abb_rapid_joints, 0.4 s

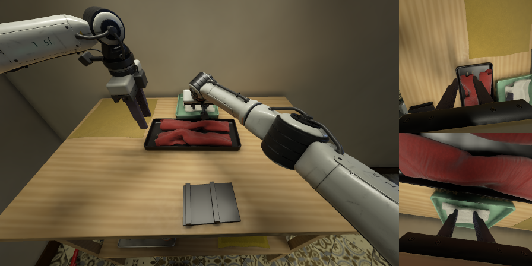R joints 79 -10 -74 28 41 -55 45, 774 -2 32, 67 2 -74, -2 100 0, 45. L joints 106 34 -97 81 -80 88 138, 553 179 128, 10 -5 -99, 99 2 10, 45. Torso joints 315. Base. Head 0 43. Camera 153 0 440, 73 0 -68, 0 -100 0
T_ROB_R: MoveAbsJ [79.1,-10.0,-74.2,27.6,41.3,-55.2,44.7], vmax, fine, tool0;
T_ROB_R: g_MoveTo 44.9;
T_ROB_L: MoveAbsJ [105.6,33.9,-96.8,81.3,-79.9,87.9,137.9], vmax, fine, tool0;
T_ROB_L: g_MoveTo 45.2;
Set_torso [315.3];
Set_base [0.0,0.0,0.0];
Set_head [0.0,43.1];

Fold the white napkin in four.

T_ROB_R: MoveAbsJ [78.8,-10.7,-74.1,26.0,41.3,-54.3,44.2], vmax, fine, tool0;
